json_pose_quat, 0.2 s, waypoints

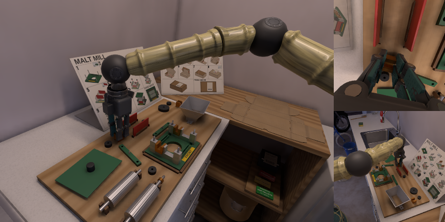R 898 -71 962, -1 1 -100, -98 18 1, 23. Base. Camera 519 312 1363, 40 -77 -50, -86 -50 9
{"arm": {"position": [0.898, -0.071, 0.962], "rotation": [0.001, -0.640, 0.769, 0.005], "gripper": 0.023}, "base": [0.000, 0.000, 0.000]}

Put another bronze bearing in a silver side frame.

{"arm": {"position": [0.899, -0.071, 0.961], "gripper": 0.000}}
